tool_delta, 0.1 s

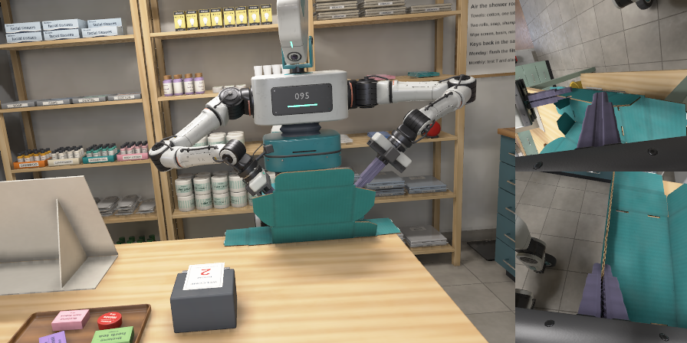R 68 462 1344, 62 79 1, 1 0 -100, 3. L 272 400 1373, -69 72 0, 72 69 -4, 0. Base. Camera 497, -2 23 97, 100 7 0

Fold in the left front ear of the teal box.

R500500501500500500497 L500500500500500456500
